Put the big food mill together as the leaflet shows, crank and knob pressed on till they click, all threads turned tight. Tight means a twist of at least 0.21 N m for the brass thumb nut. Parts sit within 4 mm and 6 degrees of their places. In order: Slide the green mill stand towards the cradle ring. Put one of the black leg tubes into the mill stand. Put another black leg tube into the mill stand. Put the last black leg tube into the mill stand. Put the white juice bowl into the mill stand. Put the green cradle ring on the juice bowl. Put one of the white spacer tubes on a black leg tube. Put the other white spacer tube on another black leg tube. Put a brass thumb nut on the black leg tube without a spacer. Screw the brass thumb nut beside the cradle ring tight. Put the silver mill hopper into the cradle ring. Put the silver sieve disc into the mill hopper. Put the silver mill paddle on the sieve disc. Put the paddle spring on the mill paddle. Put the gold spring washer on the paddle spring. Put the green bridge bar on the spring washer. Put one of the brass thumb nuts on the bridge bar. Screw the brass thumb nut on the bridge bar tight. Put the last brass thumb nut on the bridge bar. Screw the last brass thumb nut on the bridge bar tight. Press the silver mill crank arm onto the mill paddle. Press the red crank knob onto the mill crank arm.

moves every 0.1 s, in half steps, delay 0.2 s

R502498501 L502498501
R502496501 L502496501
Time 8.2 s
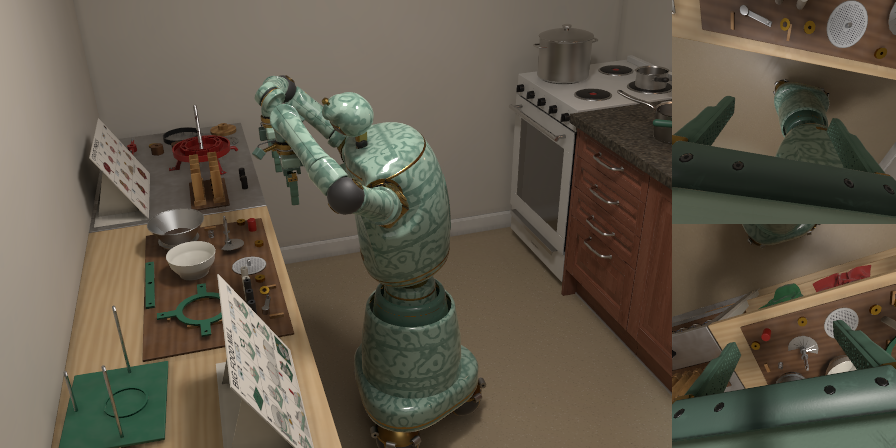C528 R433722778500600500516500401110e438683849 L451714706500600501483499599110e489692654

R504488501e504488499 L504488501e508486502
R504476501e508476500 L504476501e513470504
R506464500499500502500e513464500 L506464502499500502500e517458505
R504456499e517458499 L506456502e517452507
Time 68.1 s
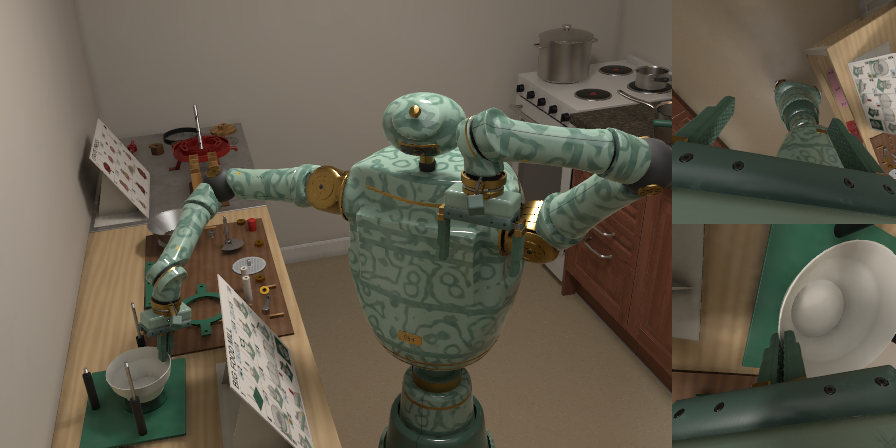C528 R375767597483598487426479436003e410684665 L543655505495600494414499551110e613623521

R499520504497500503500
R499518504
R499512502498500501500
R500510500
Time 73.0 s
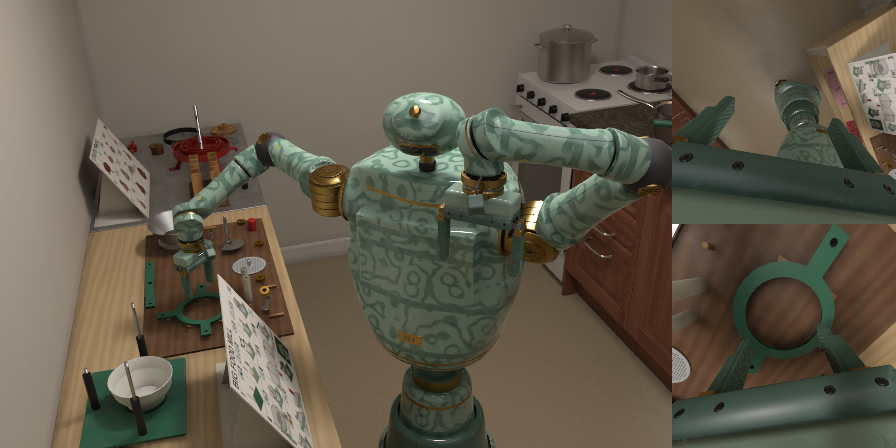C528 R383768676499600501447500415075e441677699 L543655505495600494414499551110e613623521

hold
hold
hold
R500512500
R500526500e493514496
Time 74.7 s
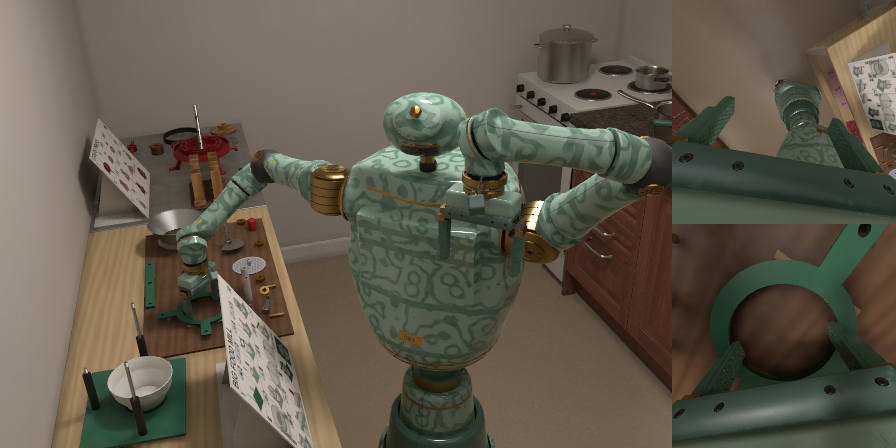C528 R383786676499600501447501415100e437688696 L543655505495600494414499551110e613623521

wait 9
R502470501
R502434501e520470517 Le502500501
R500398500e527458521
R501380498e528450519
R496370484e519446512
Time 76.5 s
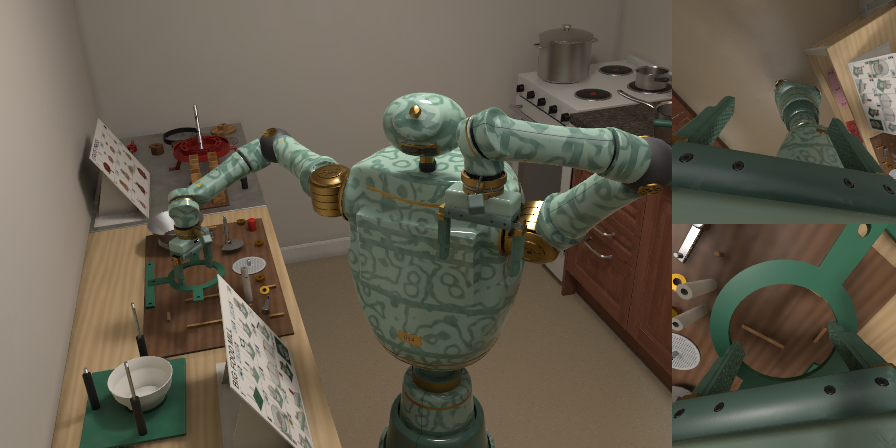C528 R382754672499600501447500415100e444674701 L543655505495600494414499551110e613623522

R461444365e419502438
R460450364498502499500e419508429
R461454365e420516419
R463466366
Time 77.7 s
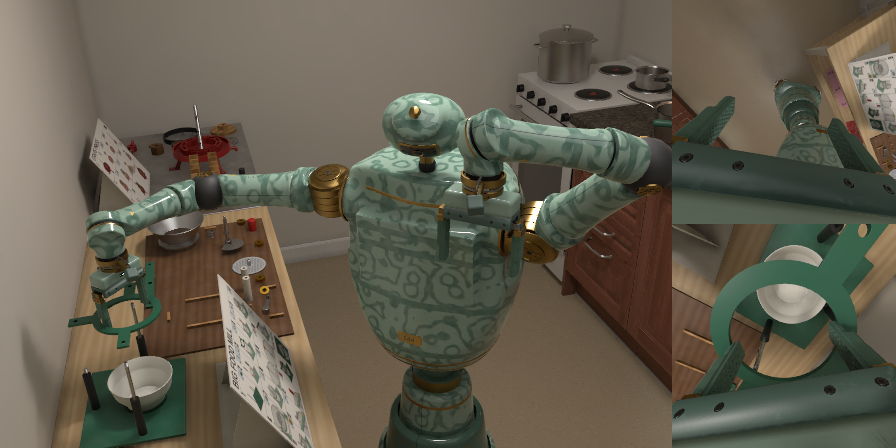C528 R358733592501600501444501417100e404682647 L543655505495600494414499551110e613623521

hold
hold
hold
hold
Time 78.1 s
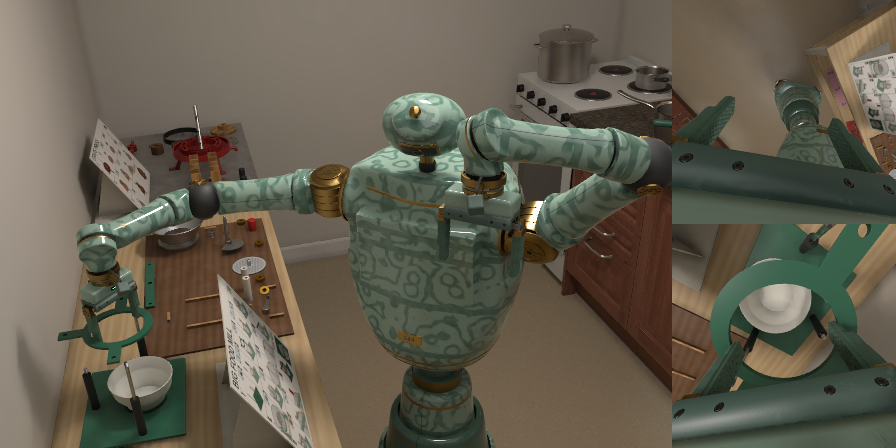C528 R356734585499600501444500417100e403682639 L543655505495600494414499551110e613623521

hold
hold
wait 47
R504500501
R510502503
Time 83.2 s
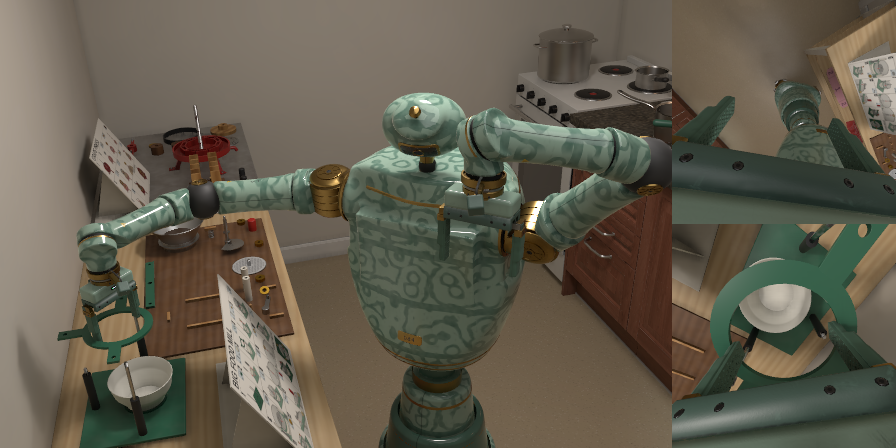C528 R356734585499600501444500417100e403682639 L543655505495600494414499551110e613623521

R520504504
R524504505
R522504504
R515504505
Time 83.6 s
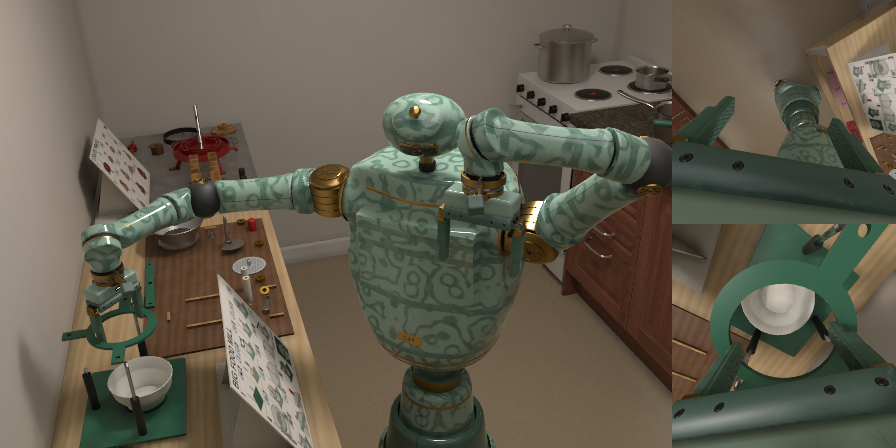C528 R359735585499600501444500417100e404682641 L543655505495600494414499551110e613623521

R508504502
R504502501
R502504501
R502508501
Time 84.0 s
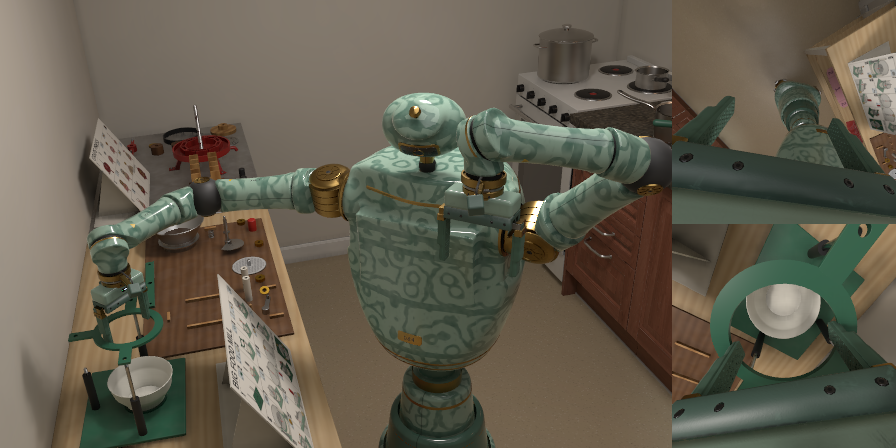C528 R361736586499600501444500417100e404683644 L543655505495600494414499551110e613623521

R500508500
R500506500
hold
hold
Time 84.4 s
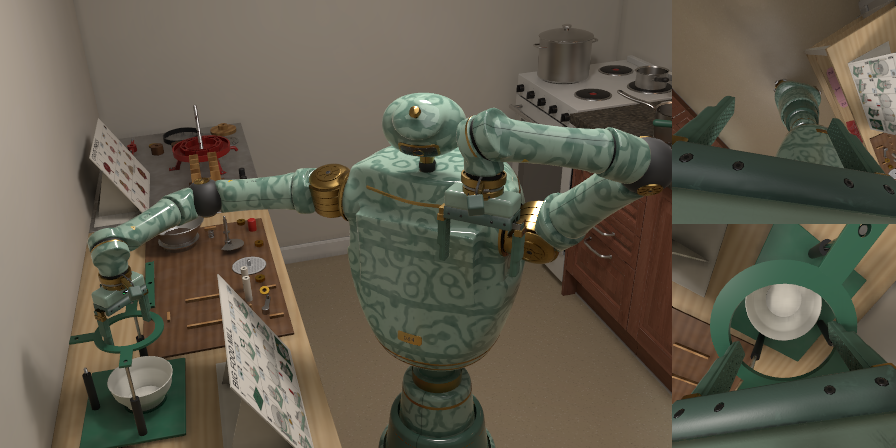C528 R361738586499600501444500417100e404683644 L543655505495600494414499551110e613623521

hold
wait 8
R499502502496502493500
R499508504491502487500
R499512502493500489500
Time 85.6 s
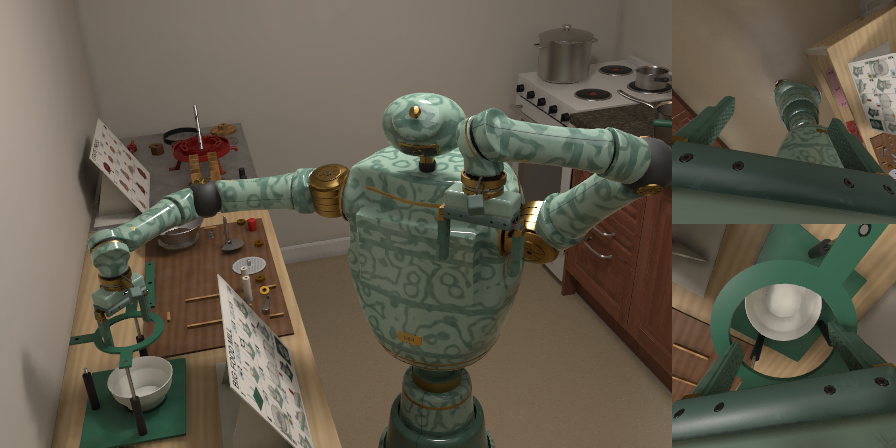C528 R361739586499600501444500417100e404683644 L543655505495600494414499551110e613623521

R498512501
R499514502
R499514502
hold
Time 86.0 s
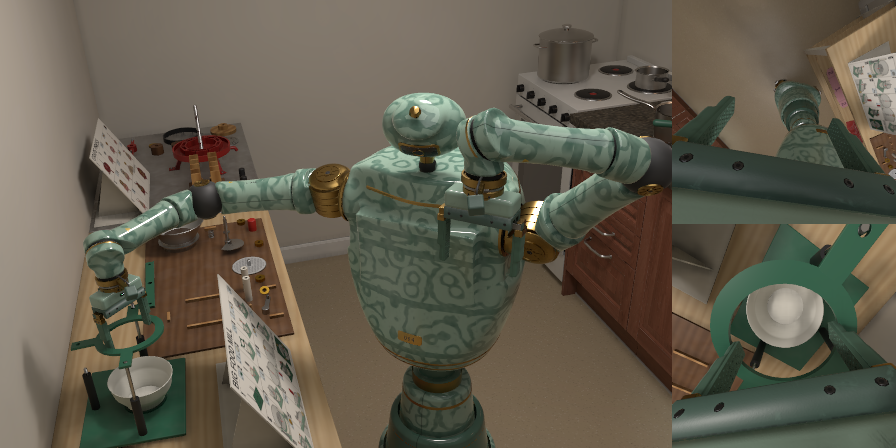C528 R361741586506600496444500417100e404684644 L543655505495600494414499551110e613623521

hold
hold
hold
hold
hold
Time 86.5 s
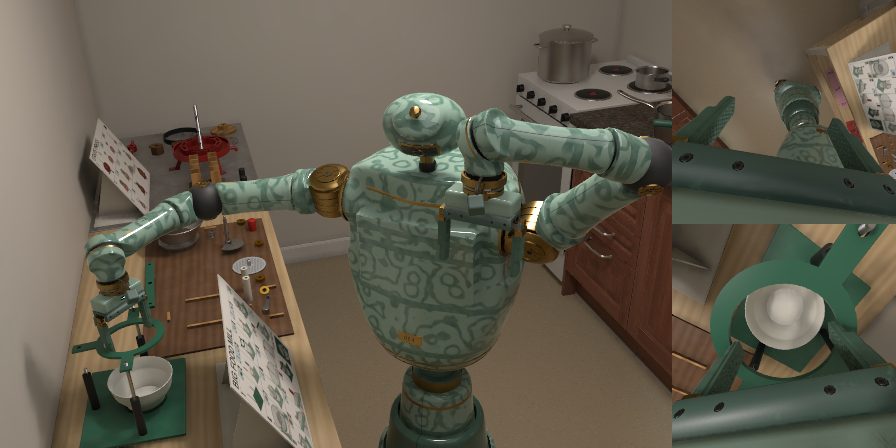C528 R361743586506600496444500417100e404685644 L543655505495600494414499551110e613623521

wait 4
R499514502502500501500
R502530501
R502538501
R502536501502502501500
R500534500
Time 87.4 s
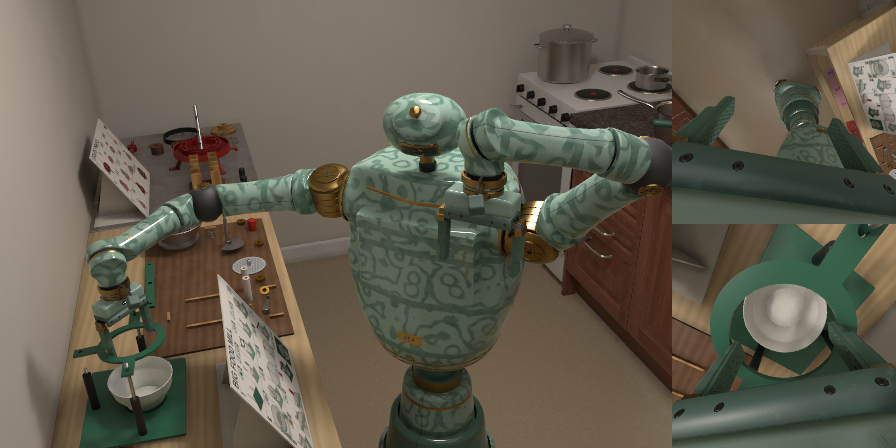C528 R361747586506600497444501417100e404686643 L543655505495600494414499551110e613623521

R499534502
R500528500500500500500
R500522500
R499516502
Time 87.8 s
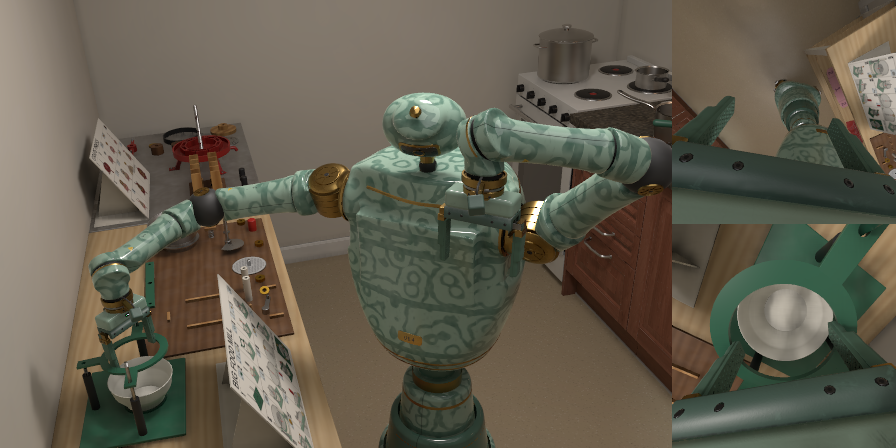C528 R361755586506600497444501417099e404689642 L543655505495600494414499551110e613623521

R499514504
R499514504
R499516502
R499514502505500506500
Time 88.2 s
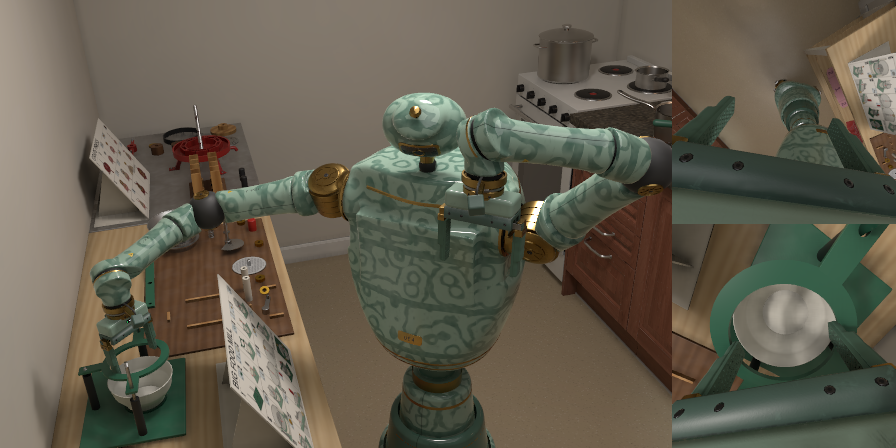C528 R361758586506600497444501417100e405691641 L543655505495600494414499551110e613623521

R500512500507500511500
R502512501505500510500
R502508501502500507500
R502504501501500502500
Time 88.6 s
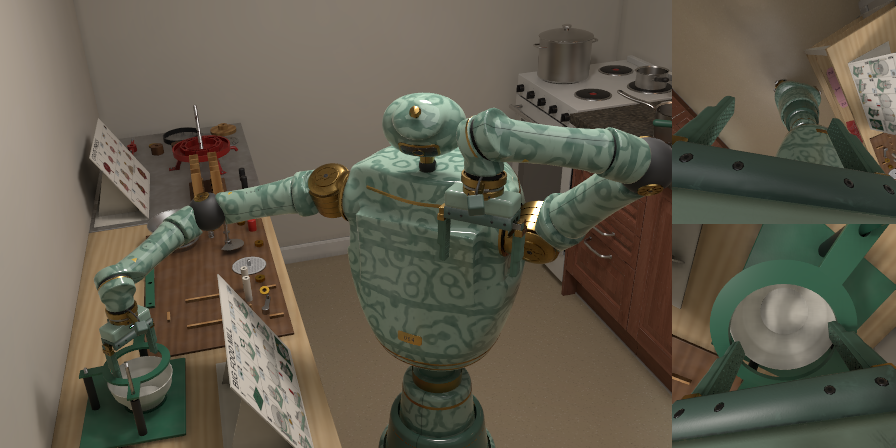C528 R361762586501600500444500417100e405692641 L543655505495600494414499551110e613623521

hold
hold
hold
hold
R502502501
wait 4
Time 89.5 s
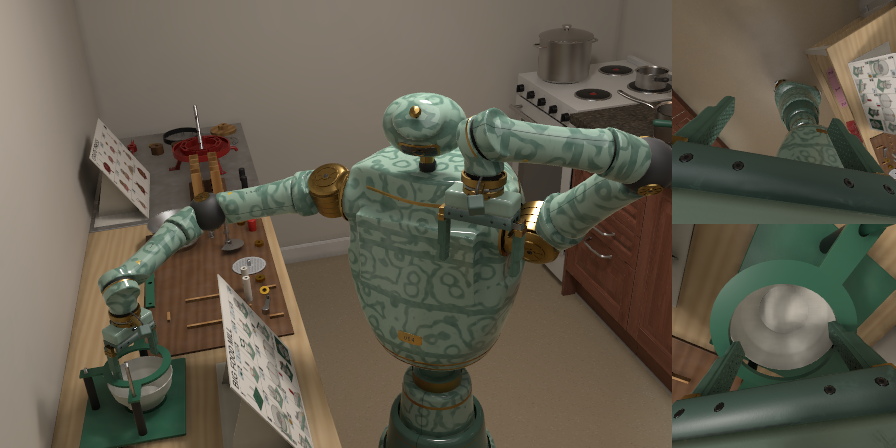C528 R361762586498600502444500417100e405692642 L543655505495600494414499551110e613623521

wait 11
R501502498499500498475
hold
hold
hold
R502498501
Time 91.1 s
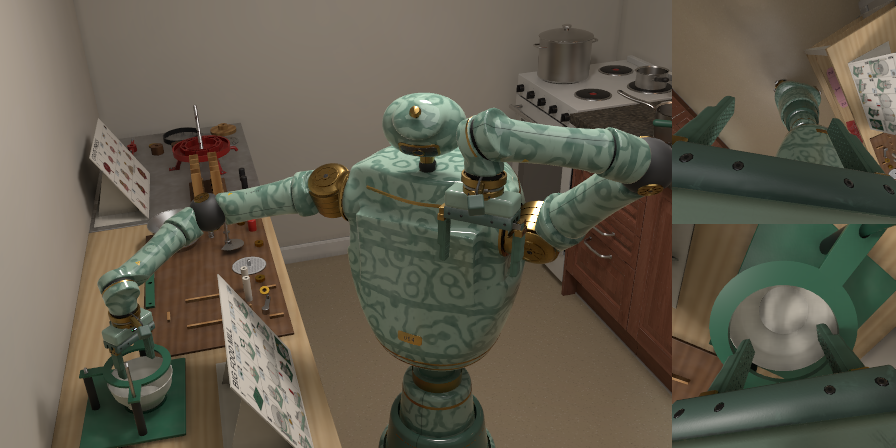C528 R361763586499600501444500417075e405692641 L543655505495600494414499551110e613623521

R506484508498502499500
R511462520499504498500
R521452540497508495500
R534458560494514494470
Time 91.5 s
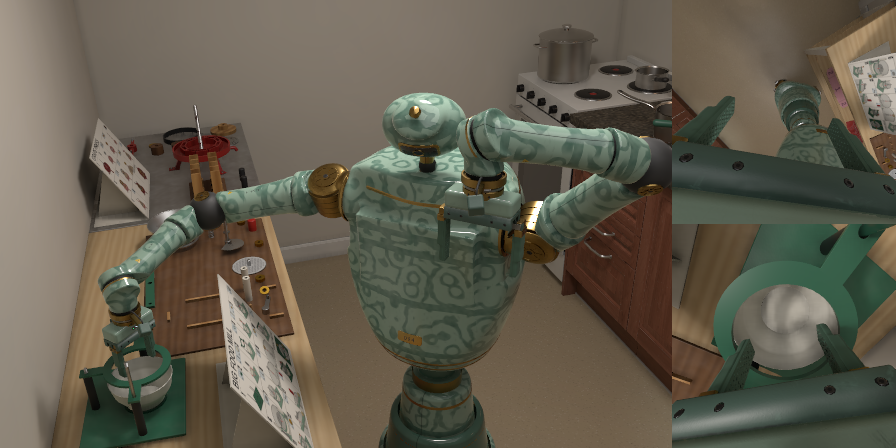C528 R362761587499600501443500418075e405691642 L543655505495600494414499551110e613623521

R547470587492518491500
R559480610491522489500
R566490620489526486500
R569498623488528486500
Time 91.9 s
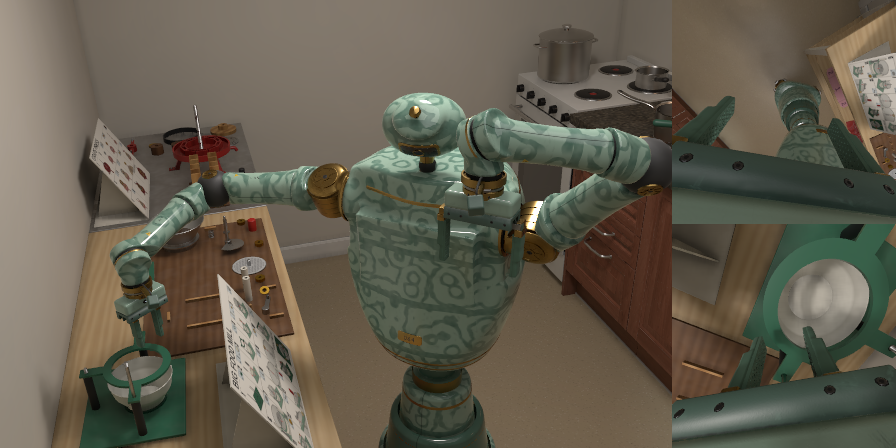C528 R368753598503600497436499423044e408684658 L543655505495600495414499551110e613623521

R569506623488528486500
R567512623487528488500e577442584
R567516625486526490500e583458577
R567520625485526489500e585468570
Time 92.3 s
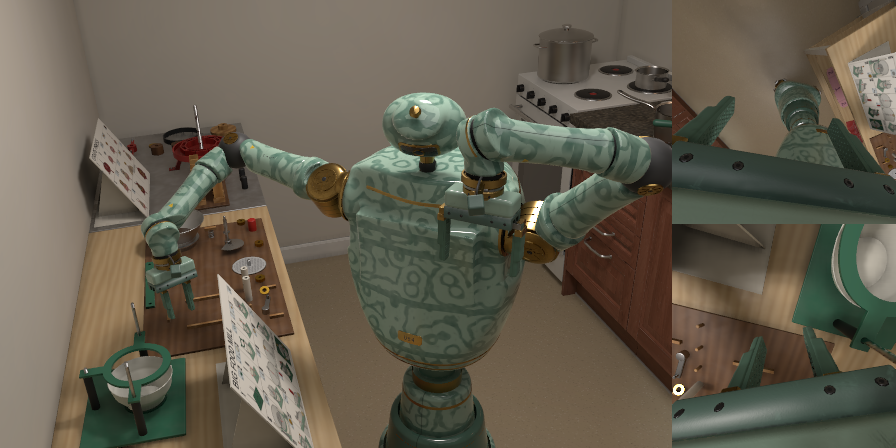C528 R384753627510598486421499439045e420669680 L543655505495600495414499551110e613623521

R560522612486524490500e579480557
R549522592490522493500
R536520567493516496500
R522516544495510496500
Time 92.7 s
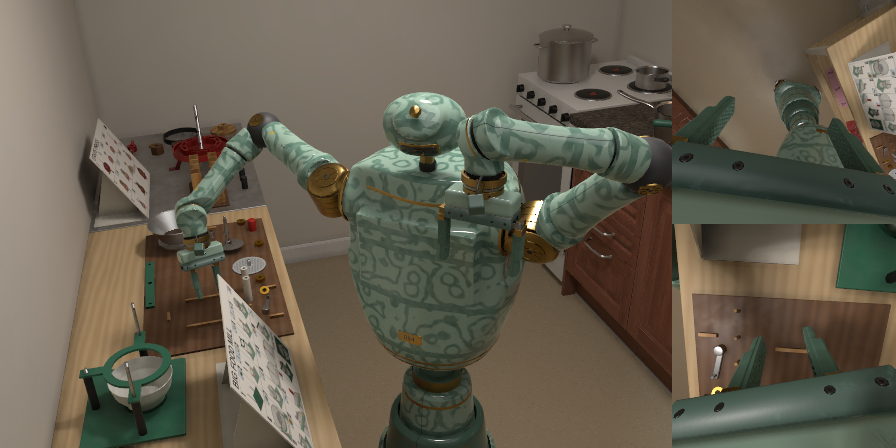C528 R397757651513595473411499454045e438662695 L543655505495600494414499551110e613623521

R512510522
R505504510
hold
hold
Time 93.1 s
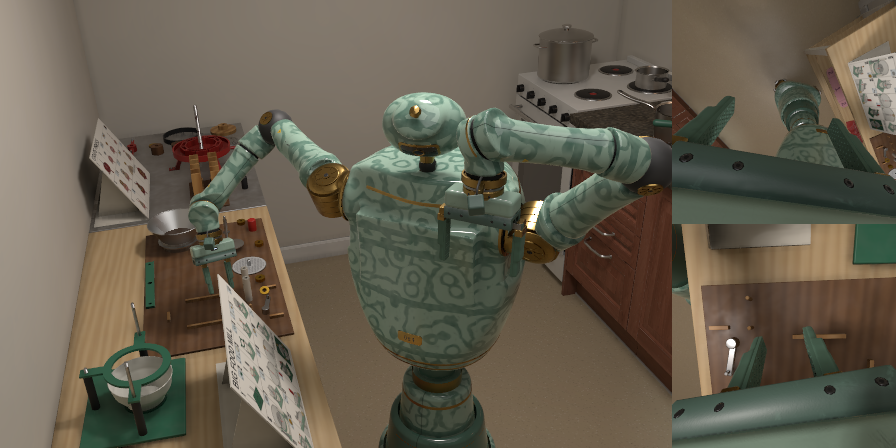C528 R402760660513594469408499460045e445662700 L543655505495600494414499551110e613623521

hold
B499500494
B498499479
B497498461
B496498449
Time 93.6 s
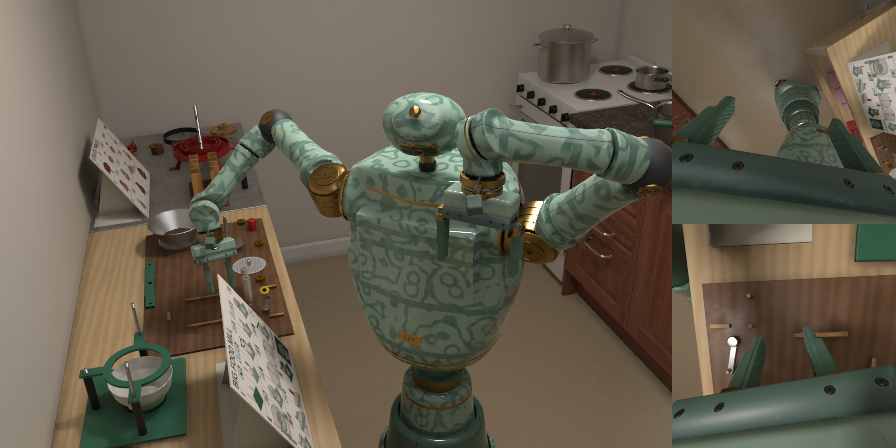C528 R402760661512594469408499461045e446662700 L542655505495600495415499552110e612623521

B495498446
B495498453
B497499469
B499500487
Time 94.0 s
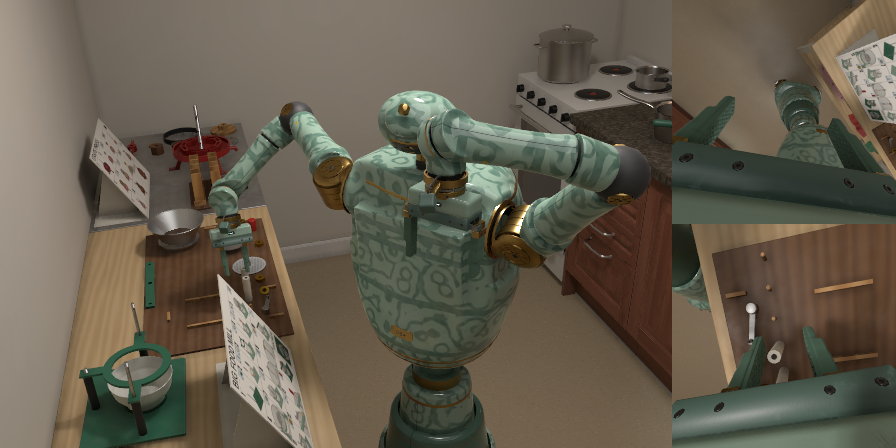C528 R410760680508594468404499473045e458662714 L529655508495600495422499562110e600623514

hold
hold
hold
hold
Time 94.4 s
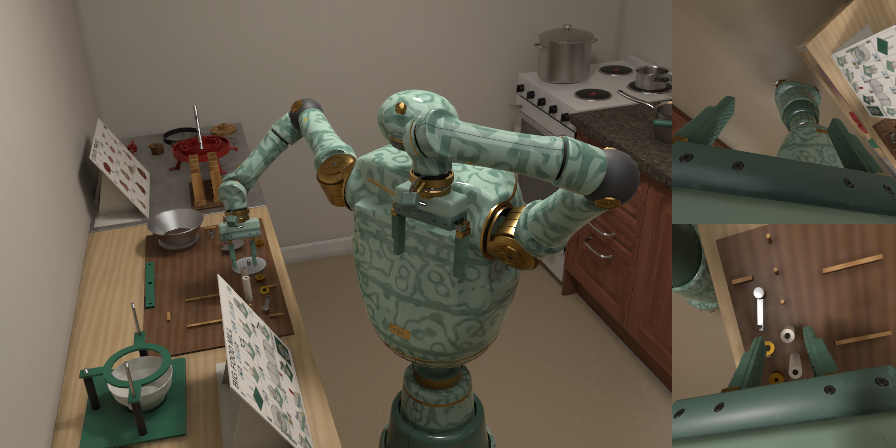C528 R414760688506594468402499478045e465662719 L523655509494600495426499567110e594623512

R500510500
R500522500
R498538499
R498550501
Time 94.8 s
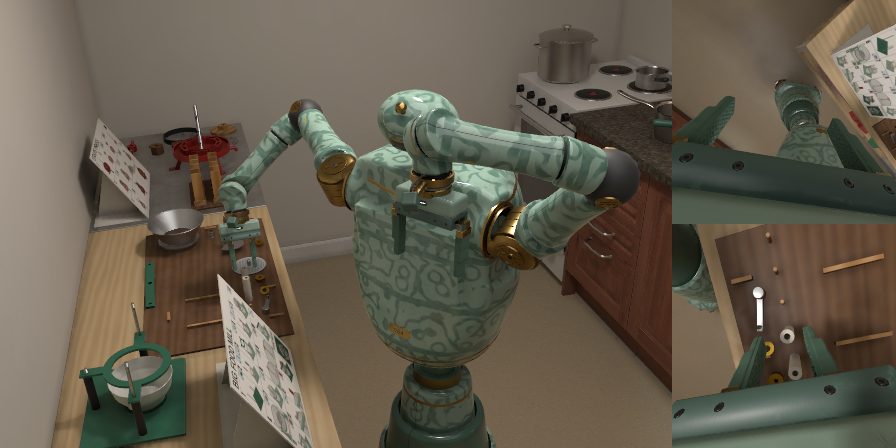C528 R414762688507594468402499478045e464662719 L523655509494600495426499567110e594623512

R500554500
R500548500
R500534500
R500518500500500500460
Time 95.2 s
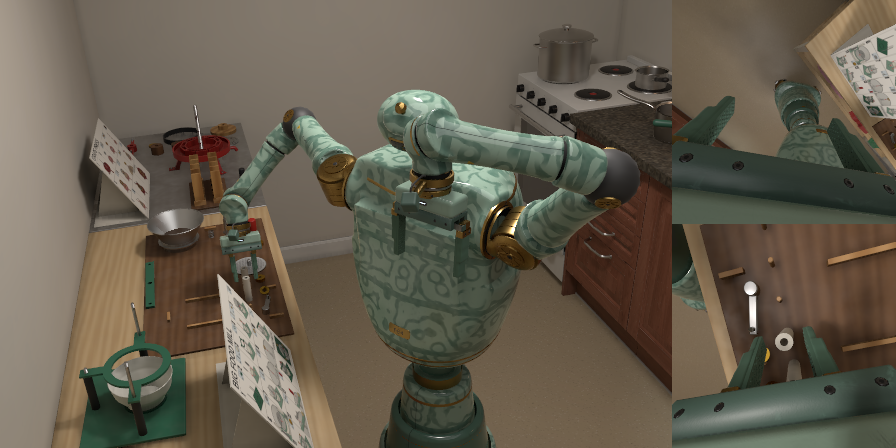C528 R414772688507594467402500478045e459667718 L523655509494600495426499567110e595623512

R500508500500500500460
R500502500500500500470
hold
R500500500
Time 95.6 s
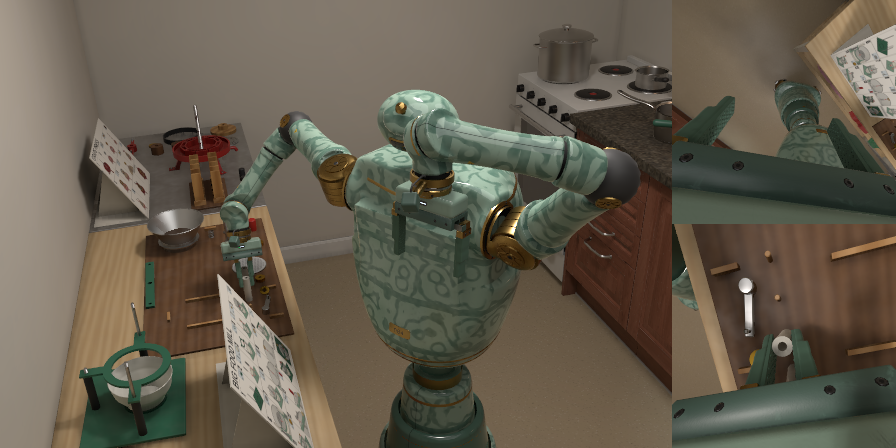C528 R414776688507594467402500478019e457670718 L523655509494600495426499567110e594623512

R500492500
R500482500
R502470501
R502462499
R497458489500502500500e516480503
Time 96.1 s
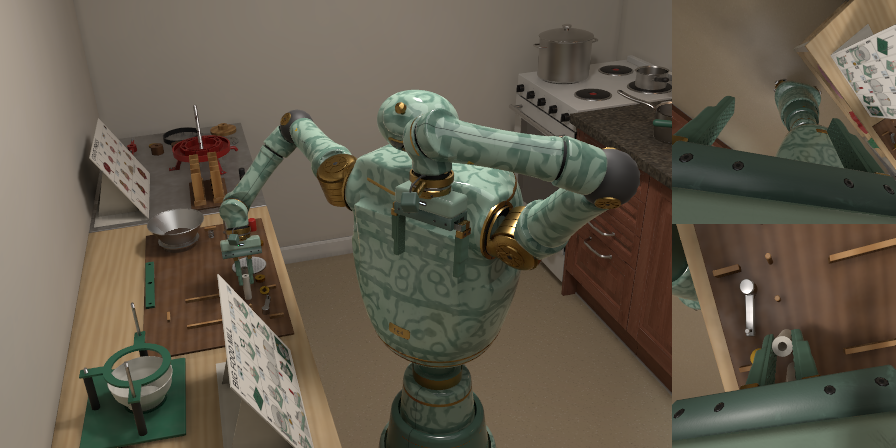C528 R414773688507594468402500478019e458669718 L523655509494600495426499567110e594623512

R490456472500504500500e510484501
R479452444500506500500
R471450418500510500500
R462452390498514499500
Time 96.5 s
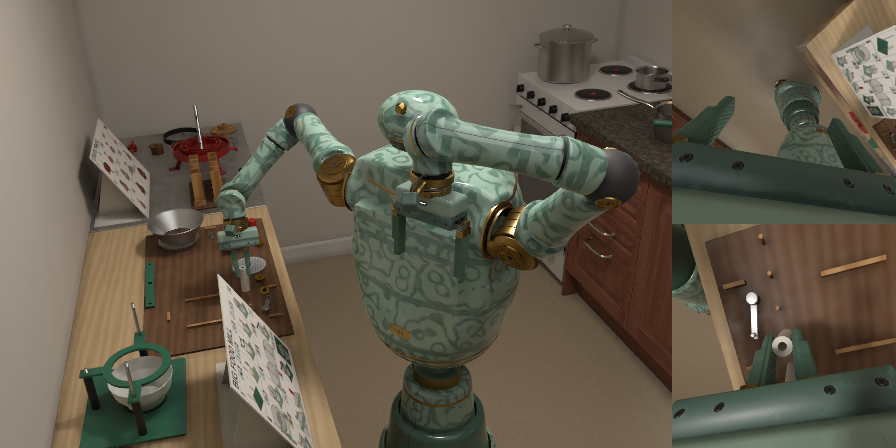C528 R412764684506594468402499480019e461665718 L523655509494600495426499567110e594623512

R457454374498516499500e450504479
R455454367500516500500e441516474
R453452367500518500500
R453452367498518501500
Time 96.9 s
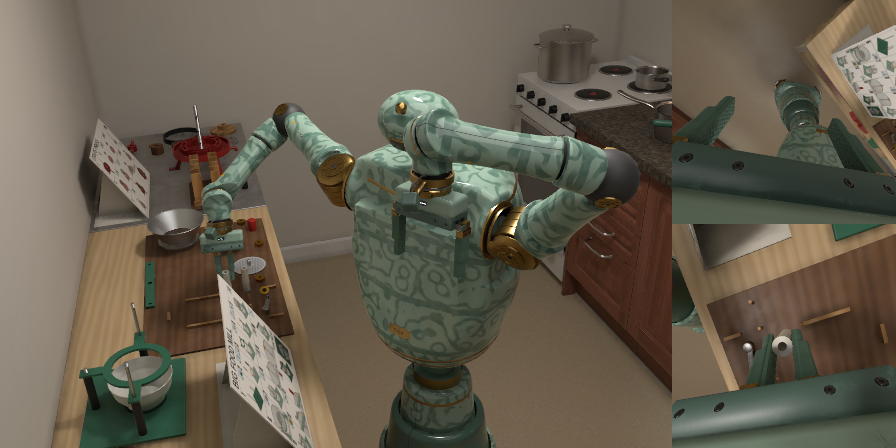C528 R404754660503594467400500490019e453663715 L523655509494600495426499567110e594623512

R453454365498518501500
R455454367500518500500
R453454367500518500500
R453454367498518501500
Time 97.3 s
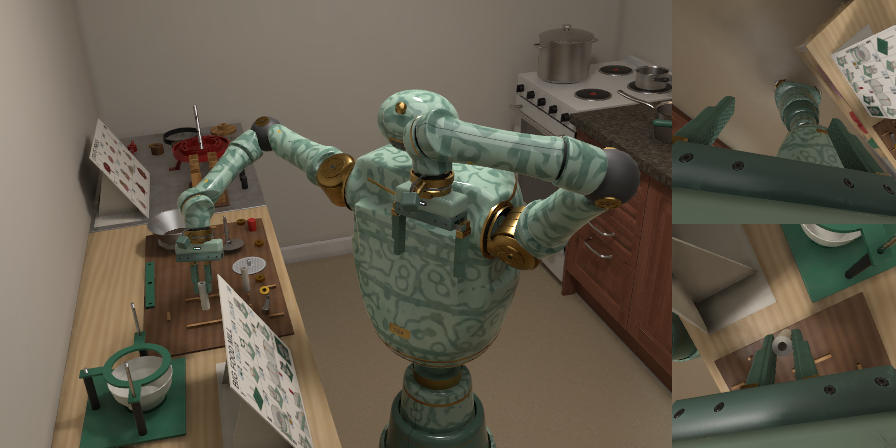C528 R393745631499594466400499503019e438668706 L523655509494600495426499567110e594623512

R453454367498518501500
R454454369499518502500e432548387
R455456367499516502500
R453456367499516502500
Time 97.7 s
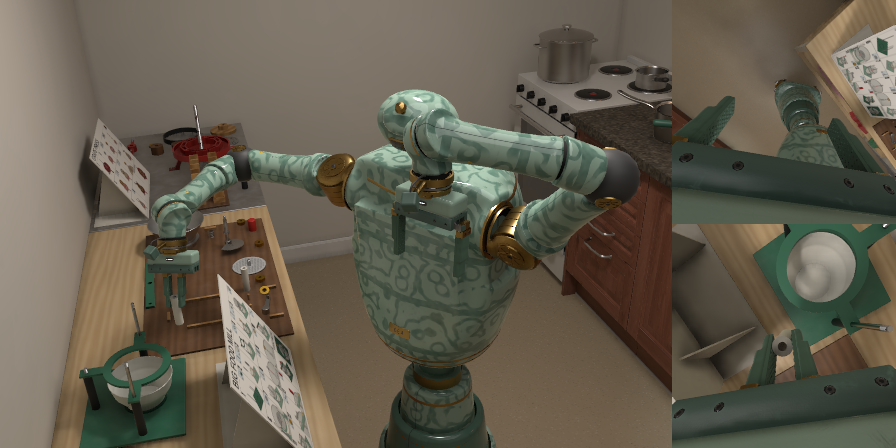C528 R383735603495594466401500516019e422681689 L523655509494600495426499567110e594623512

R454462369499516502500
R459466385501516502500
R466470406499512502500
R476476434499508502500
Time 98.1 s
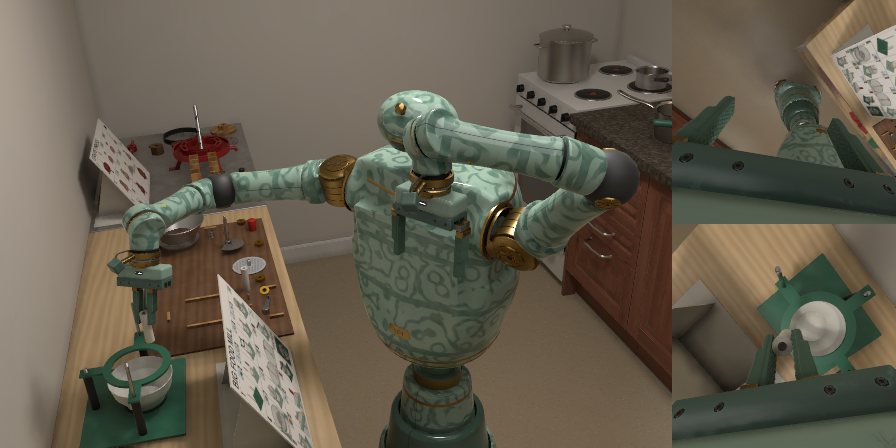C528 R373727575491594468404500527019e411686661 L523655509494600495426499567110e594623512

R484484462499506502500
R490490484
hold
hold
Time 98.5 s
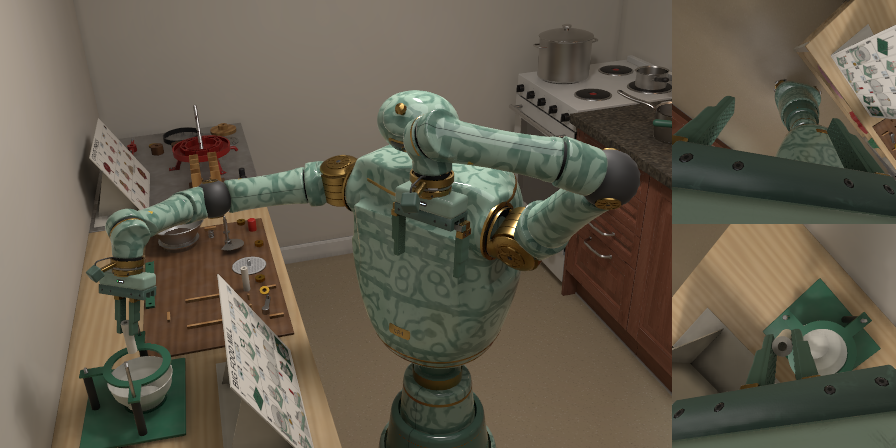C528 R369722562488594468406499533019e409684643 L523655509494600495426499567110e594623512

hold
hold
R499502498
R497502491501500498500
R493506483499500496500
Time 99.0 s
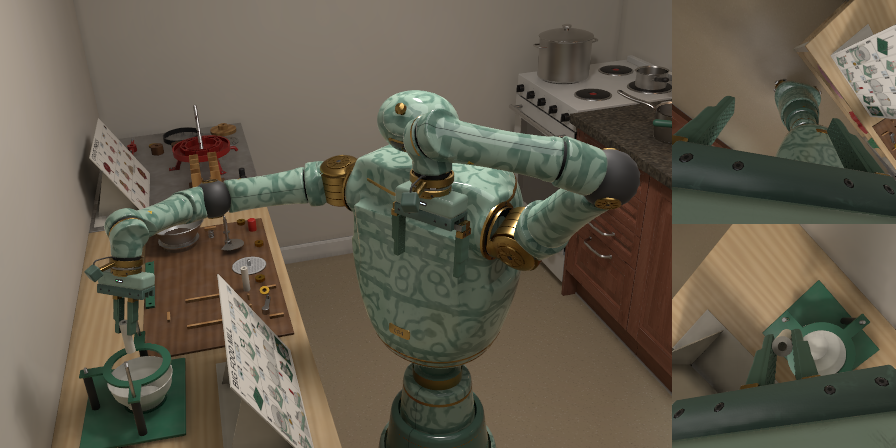C528 R368722562488594468406499533019e409684642 L523655509494600495426499567110e594623512

R490506478497500495500
R490506478
R494504484499500498500
R498504493
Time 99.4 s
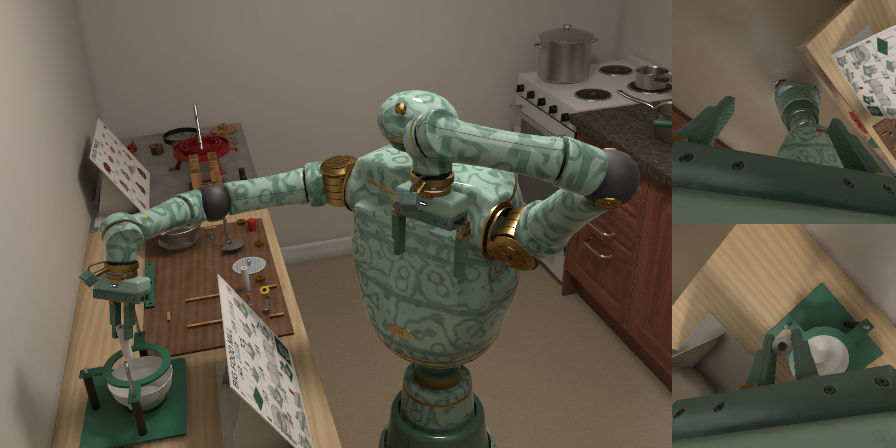C528 R367723559490594468406502533019e409684638 L523655509494600495426499567110e594623512

R499506498
R499508502
R499510502
R498510501
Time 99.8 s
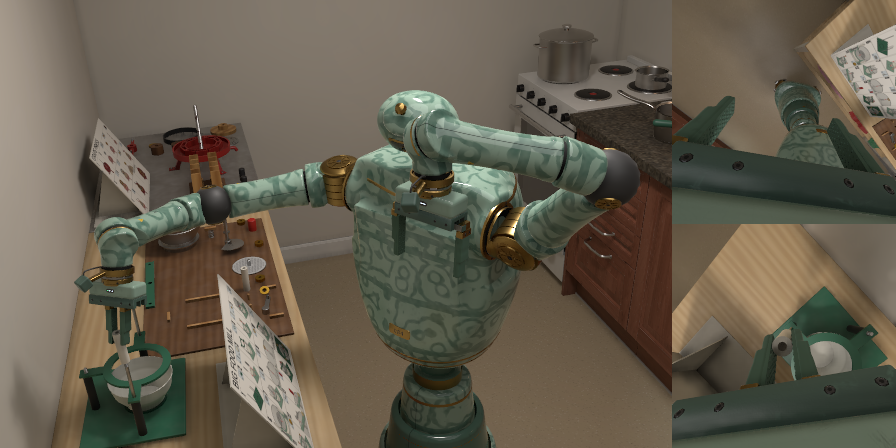C528 R366724557491594467406503533019e410684635 L523655509494600495426499567110e594623512

R497510503
R497512503
R497512503499500502500
R497512503
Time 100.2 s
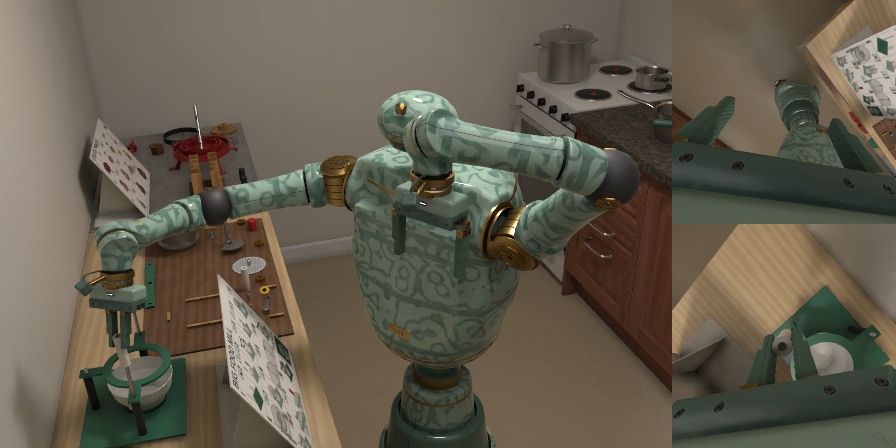C528 R366727557492594467406504533019e410685635 L523655509494600495426499567110e594623512

R498510501
hold
hold
hold
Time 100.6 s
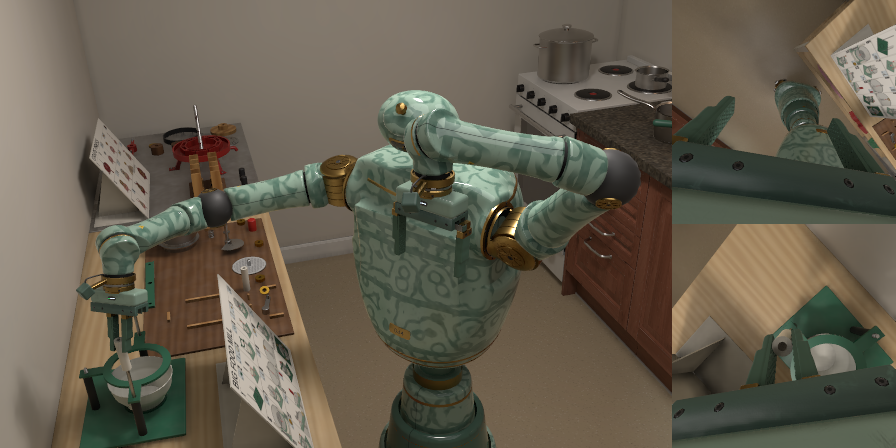C528 R366729557492594466406504533019e410687635 L523655509494600495426499567110e594623512

R499508502502500507500
R504516499503500509500
R504522501
R502528501501500502500
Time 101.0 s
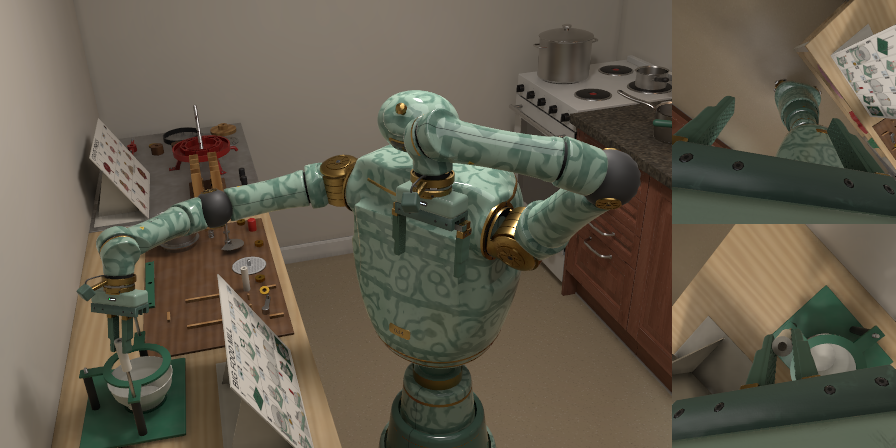C528 R366730557491594467406502533019e410687635 L523655509494600495426499567110e594623512

R500546500
R500560500
R502562501
R502552501
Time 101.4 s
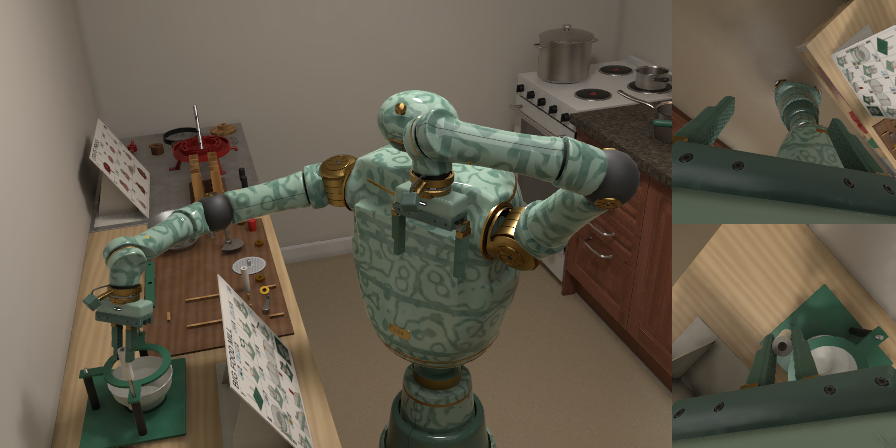C528 R366737557488594468406499533019e410690636 L523655509494600495426499567110e594623512

R501534502
R499516502499500502526
R500506500
hold
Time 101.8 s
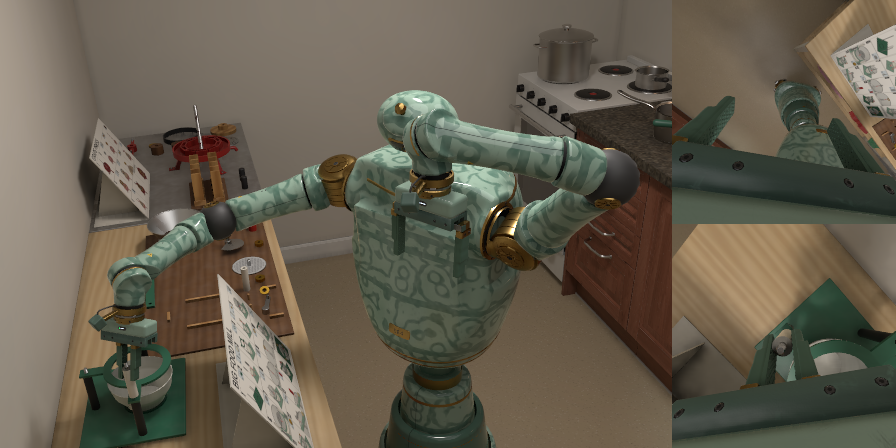C528 R366748557488594468406499533019e411695636 L523655509494600495426499567110e594623512

hold
R501492502
R506468516500502500500
R513440533
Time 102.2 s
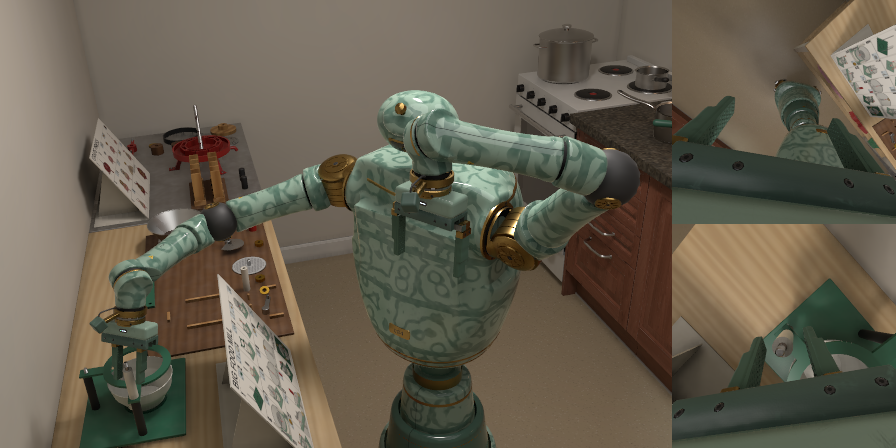C528 R366749557487594468406498533045e411696636 L523655509494600495426499567110e594623512

R525432564500504500500
R533438591501508498500
R542454615501510498500
R549470628501512498500
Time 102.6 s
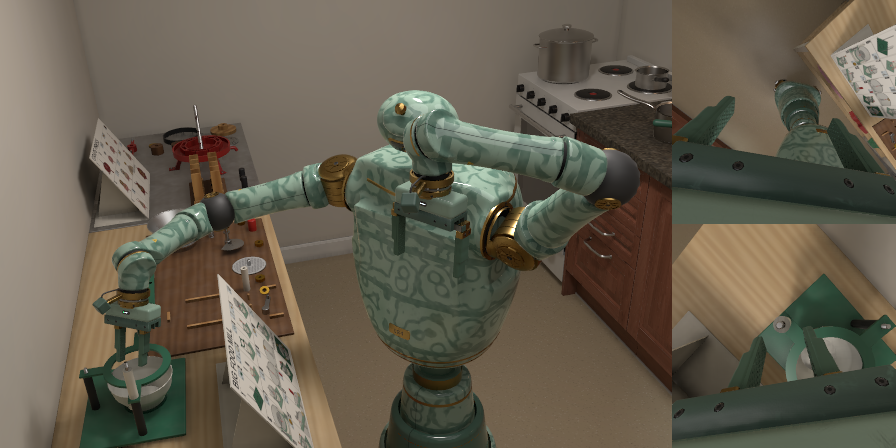C528 R369739563486594468406498535045e410692645 L523655509494600496426499567110e594623512

R551486635501512498500
R551498637501510498500
R551512635501510498500
R551526635501512498500
